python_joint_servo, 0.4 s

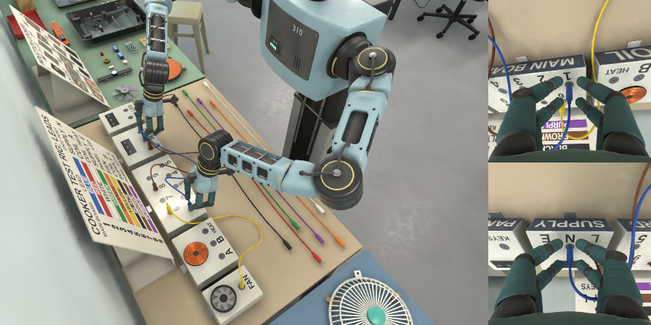R joints 88 52 -116 109 60 -56 -23, 492 -212 89, 31 1 -95, -3 100 0, 17, tips 19 -17 131, 19 16 131, -19 17 131, -19 -17 131. L joints 69 40 -94 106 -128 70 156, 487 114 89, 31 -4 -95, 13 99 0, 18, tips 19 17 131, 19 -17 131, -19 -17 131, -19 17 131. Torso joints 787. Base. Camera 663 572 912, -36 -48 -80, -83 55 4
right.servo_j([1.527, 0.904, -2.016, 1.899, 1.047, -0.979, -0.393])
right.gripper.move(0.017)
right.move_thumb(0.019, -0.017, 0.131)
right.move_index(0.019, 0.016, 0.131)
right.move_middle(-0.019, 0.017, 0.131)
right.move_ring(-0.019, -0.017, 0.131)
left.servo_j([1.204, 0.692, -1.635, 1.847, -2.232, 1.225, 2.722])
left.gripper.move(0.018)
left.move_thumb(0.019, 0.017, 0.131)
left.move_index(0.019, -0.017, 0.131)
left.move_middle(-0.019, -0.017, 0.131)
left.move_ring(-0.019, 0.017, 0.131)
torso.move(0.787)
base.move(0.000, 0.000, 0.000)

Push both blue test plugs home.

right.servo_j([1.528, 0.902, -2.015, 1.896, 1.051, -0.979, -0.396])
right.gripper.move(0.007)
right.move_thumb(0.019, -0.011, 0.130)
right.move_index(0.019, 0.012, 0.131)
right.move_middle(-0.019, 0.013, 0.131)
right.move_ring(-0.019, -0.013, 0.131)
left.servo_j([1.204, 0.690, -1.634, 1.844, -2.230, 1.227, 2.721])
left.gripper.move(0.008)
left.move_thumb(0.019, 0.012, 0.131)
left.move_index(0.019, -0.012, 0.131)
left.move_middle(-0.019, -0.013, 0.131)
left.move_ring(-0.019, 0.012, 0.131)
